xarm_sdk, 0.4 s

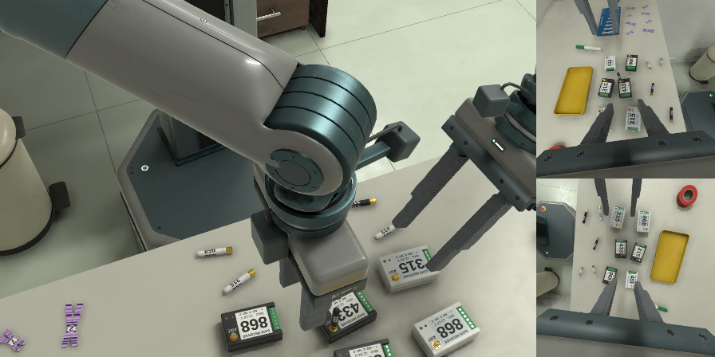R 709 -195 987, 0 0 -100, 100 -7 0, 40. L 680 -17 920, 2 -57 -82, -100 -4 0, 56. Camera 952 -348 1582, -53 25 -81, 44 90 -1
right.set_servo_cartesian([709.3, -195.5, 986.8, -179.9, -0.2, 86.0])
right.set_gripper_position(265)
left.set_servo_cartesian([680.1, -17.1, 919.6, 179.9, -34.9, -87.5])
left.set_gripper_position(371)

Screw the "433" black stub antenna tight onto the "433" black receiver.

finish()
